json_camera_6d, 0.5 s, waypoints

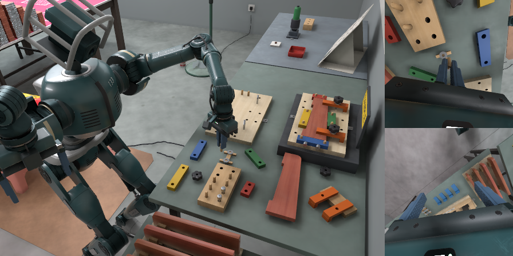R -344 125 715, 4 80 60, 75 -42 51, 110. L 107 59 1146, 4 80 60, -58 -47 66, 9. Base. Camera 1605, -3 -80 -60
{"right": {"position": [-0.344, 0.125, 0.715], "rotation": [-0.657, -0.428, 0.620, 0.752, -0.420, 0.507], "gripper": 0.110}, "left": {"position": [0.107, 0.059, 1.146], "rotation": [-0.810, 0.372, -0.452, -0.585, -0.467, 0.663], "gripper": 0.009}, "base": [0.000, 0.000, 0.000]}

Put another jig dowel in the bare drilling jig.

{"right": {"position": [-0.344, 0.125, 0.715], "rotation": [-0.657, -0.428, 0.620, 0.753, -0.419, 0.508], "gripper": 0.110}, "left": {"position": [0.144, -0.060, 1.298], "rotation": [-0.810, 0.373, -0.452, -0.585, -0.472, 0.659], "gripper": 0.000}, "base": [0.000, 0.000, 0.000]}
